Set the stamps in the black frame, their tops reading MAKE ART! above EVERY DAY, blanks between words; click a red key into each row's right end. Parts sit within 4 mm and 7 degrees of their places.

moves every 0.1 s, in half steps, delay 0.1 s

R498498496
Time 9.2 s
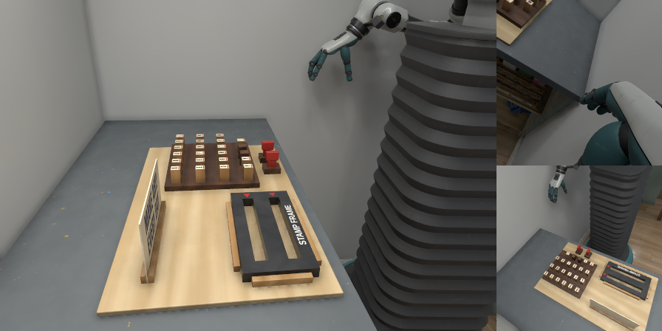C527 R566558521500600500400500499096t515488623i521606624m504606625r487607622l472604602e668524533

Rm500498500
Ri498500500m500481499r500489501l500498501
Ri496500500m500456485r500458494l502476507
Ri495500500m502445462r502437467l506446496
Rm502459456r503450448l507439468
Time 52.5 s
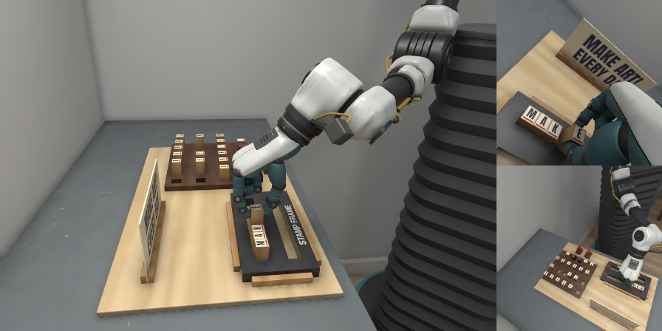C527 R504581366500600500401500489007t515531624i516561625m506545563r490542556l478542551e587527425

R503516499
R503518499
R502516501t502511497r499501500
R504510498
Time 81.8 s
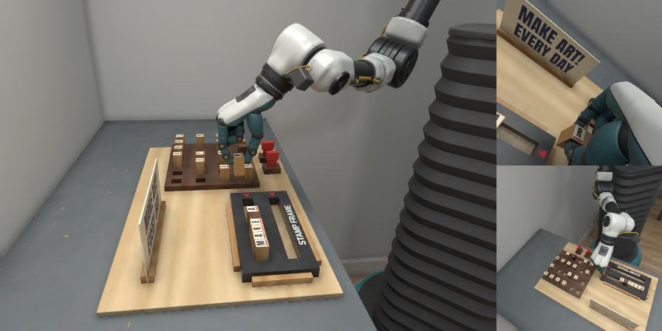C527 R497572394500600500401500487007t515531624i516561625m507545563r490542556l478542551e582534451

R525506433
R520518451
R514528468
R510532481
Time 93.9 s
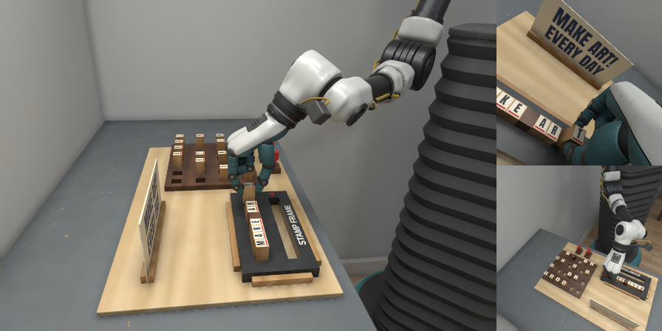C527 R501581384500600500401500488007t516531624i516561625m507545563r490543556l478542551e587533440

hold
R506498499
R505502496501502503500
R507508497501504503500
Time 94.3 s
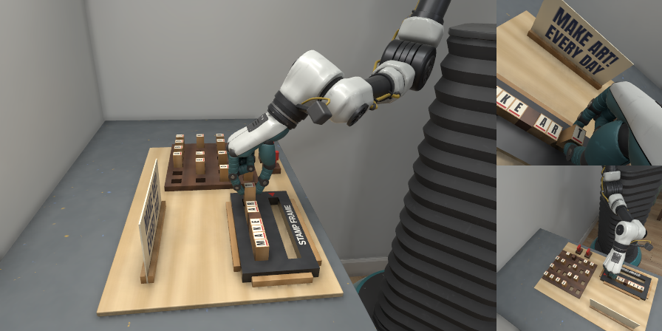C527 R501581384500600500401500488007t516531624i516561625m507545563r490543556l478542551e587534440

R504514498
R503518499
R502518501
R503514499
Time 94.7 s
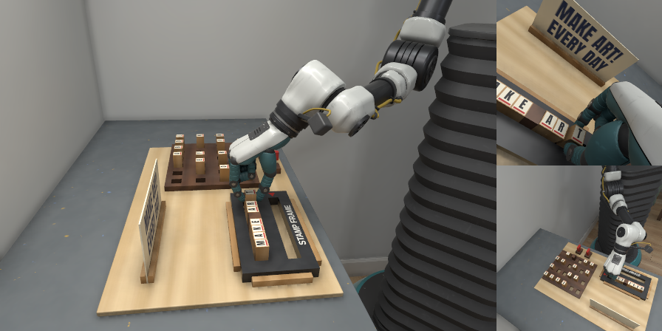C527 R502585383499600500401499489007t516531624i516561625m507545563r490543556l478542551e588533439

R502508497
R503500495
R503498495
hold
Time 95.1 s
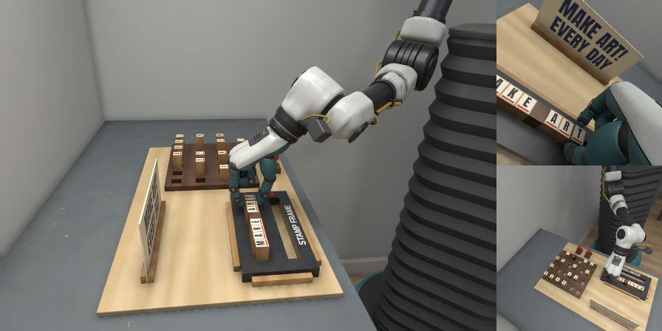C527 R502587383499600500401499489007t516531624i516561625m507545563r490543556l478542551e588533438

hold
hold
Rt500505499i500495499
Rt499500500i500499500
Rt500498500i500502500
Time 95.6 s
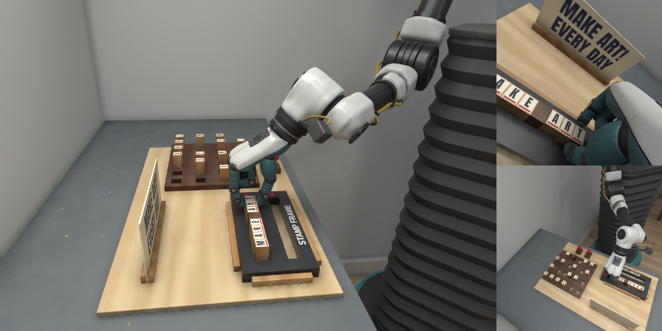C527 R502587383499600500401499489007t516530624i516561625m507545563r490543556l478542551e588533438

Rt500496500i500504500
Rt501495500i500507500m500500502r500499502l500499501
Rt500496500m500499507r500497503l501497503
Rt500498500m500498508r500498506l500499504
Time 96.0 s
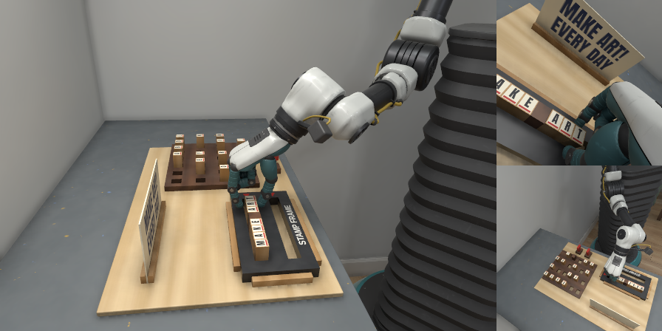C527 R502587383499600500401499489015t516525624i516567626m507545564r490542557l478541551e588533438

Ri499501500m499499507r500499504l500499503
R503490499m499500505l500499505
R503478499m500500502r500500502
R503466502m500501502r500500502l501500504
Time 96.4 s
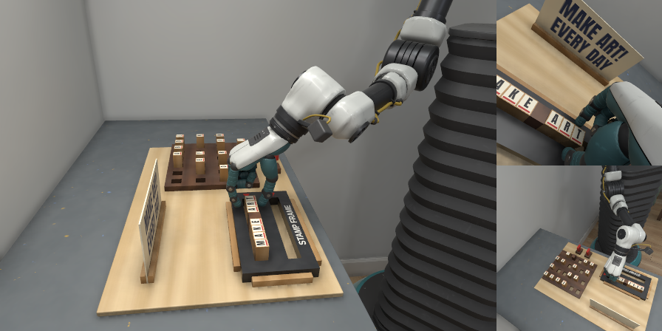C527 R502586383499600500401499489016t516524624i515569626m506543573r490540562l478539557e588533438

R503458507r500500502l501500502
R500462522r500500502
R498472539r500500502
R496486564r500500502
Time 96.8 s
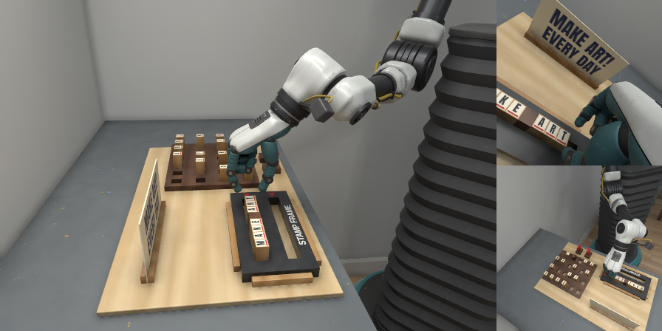C527 R502579386499600500401499489017t516524624i515569626m506544574r490540564l479539560e588534440

R493492587
R493496601
R494496604500498500500
R494496604
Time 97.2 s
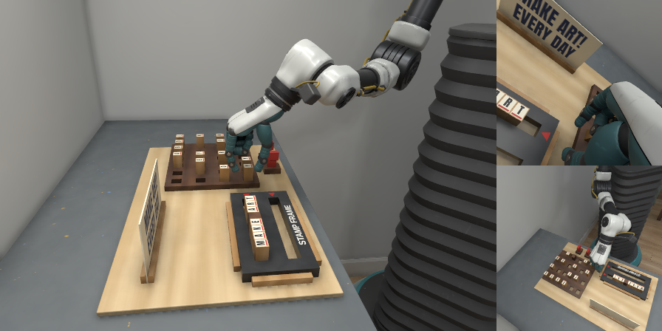C527 R500578404499600500401499489017t516524624i515569626m506544574r490540566l479539560e587537456

R494496604
R494496604
R493496601
R492496603501500498500
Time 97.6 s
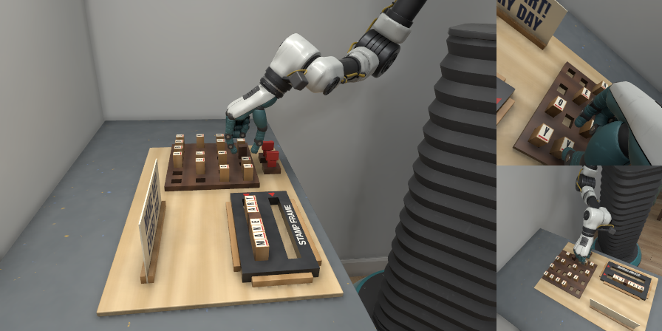C527 R498578426499600500401499488017t516524624i515569626m506544574r490540566l479539560e583534481

R492498603
R491498593
R494500575
R496502553
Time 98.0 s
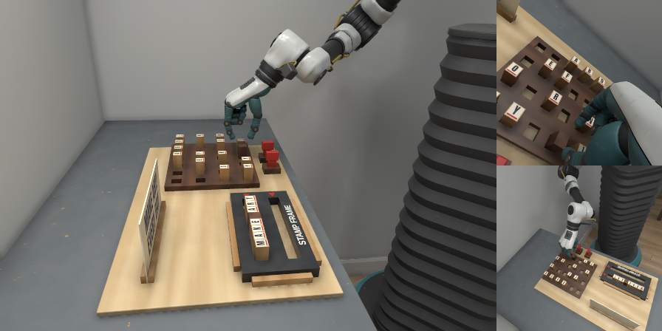C527 R497578446500600500401500488017t516524624i515569626m506544574r490540566l479539560e578520505

R499504531500498500500
R500504514
hold
hold
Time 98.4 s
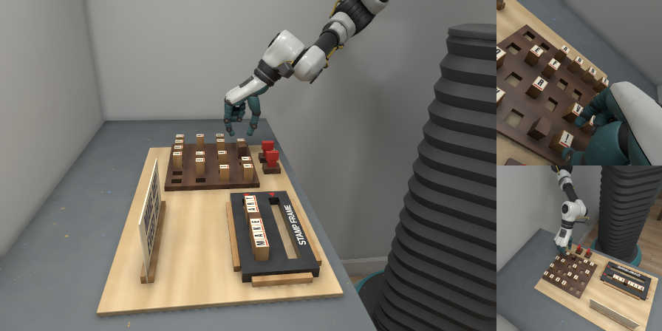C527 R496579453500600500401500487017t516524624i515569626m506544574r490540566l479539560e575512513

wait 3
R501498496
hold
hold
R501498498
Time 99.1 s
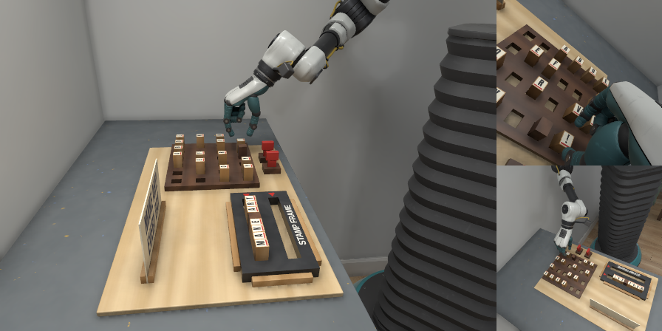C527 R496580452500600500401500487017t516524624i515569626m506544574r490540566l479539560e575512513

hold
R501500498
R501506498
R501512498
R501520498
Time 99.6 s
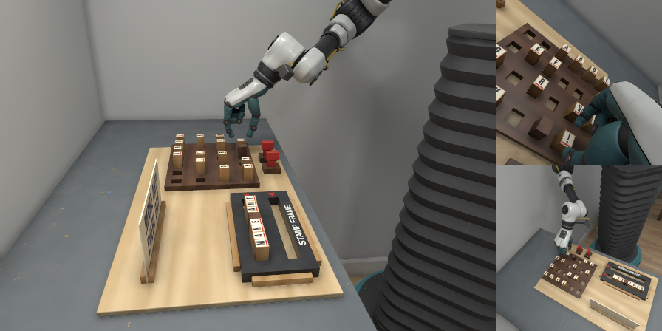C527 R496581452500600500401500487017t516524624i515569626m506544574r490540566l479539560e576513512

R501526498
R501524498
R501516498
R502506497
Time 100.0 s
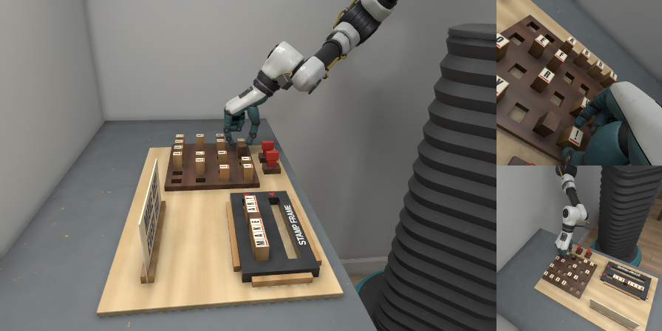C527 R496586452500600500401500487017t516524624i515569626m506544574r490540566l479539560e579518509

hold
R501498498
hold
Rt499505500i500494500
hold
Rt499505500i500494500
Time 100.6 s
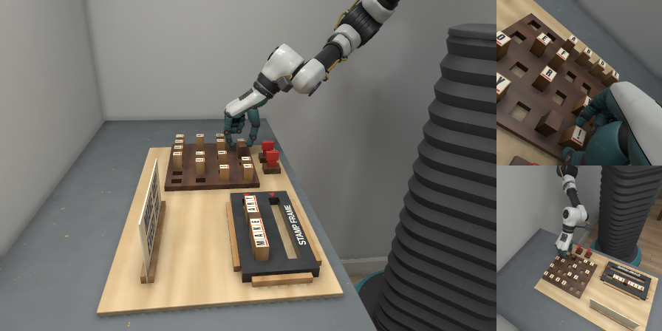C527 R496587452500600500401500487015t515525624i515568626m506544574r490540566l479539560e579519508

Rt500502500i500498500
Rt501504499i501494499r500500499l500500499
Rt501509498i502490497m500500497r500500497l500500498
R501494498t501512497i502488496l501500497
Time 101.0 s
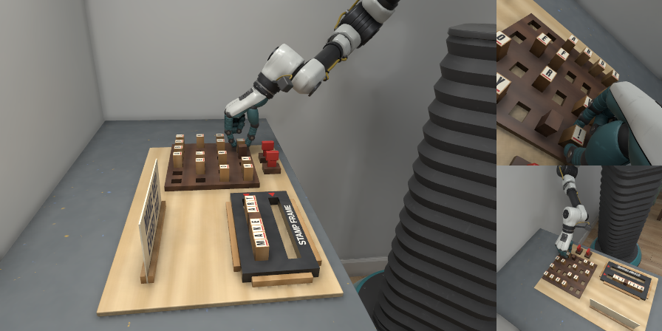C527 R496587452500600500401500487008t515530624i515563626m506544574r490540566l479539559e579519508

R501484498m500500497r500500497
R501472498m500500497r500500497l501501497
R501454498m500500497r500500497
R501442498t501511497m500500497r500500497l500500498
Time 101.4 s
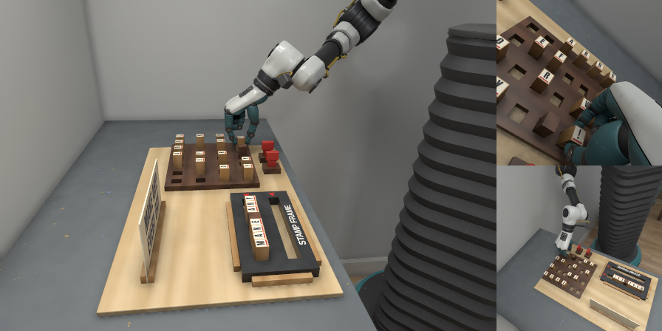C527 R496584452500600500401500487007t515530624i516560625m506544570r490540562l479539556e578517510

R502444489t501510497i501491497m500500497r500500497l500500498
R503454478m500500497l500500498
R504470455m500500497r500501498l500501498
R505482431m500500497
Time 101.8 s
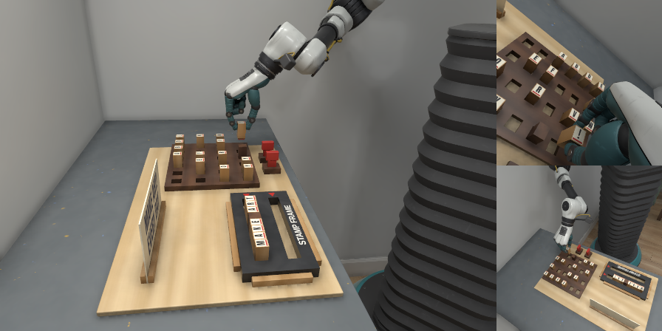C527 R496574451500600500401500487007t515531624i516561625m506544567r490540559l479540553e572508515

R506492411t501511497m500500497r499501499l500501499
R509496400i501490497m500501498r499501499l500501499
R510498394
R510498394r500501499l500501499
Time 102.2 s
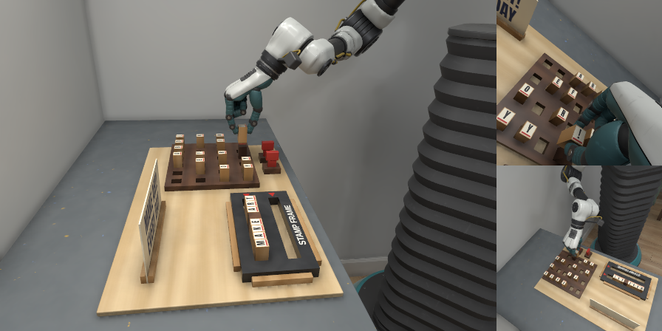C527 R497572434500600500401500487007t515531624i515561625m507545563r490541557l478541552e578525496

R508498393r500501499
R509498396
R509496396
R510498398
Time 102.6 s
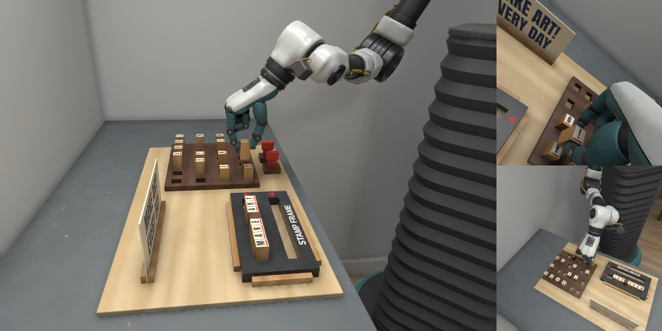C527 R499572412500600500401500487007t515531624i515561625m507545563r490542556l478542551e583535468

R509504410
R507512428
R506522451
R505532470
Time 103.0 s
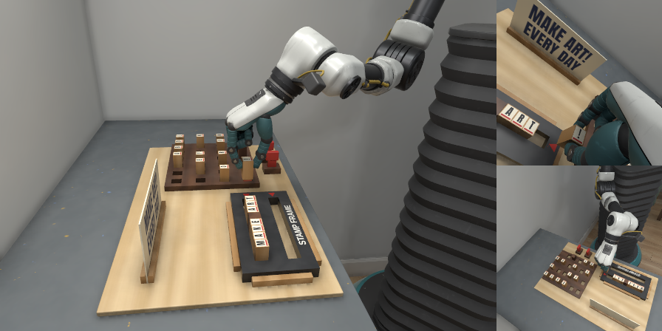C527 R500573393500600501401500487007t515531624i515561625m507545563r490542556l478542551e586535448

R504534483
R504526491
hold
R503502499
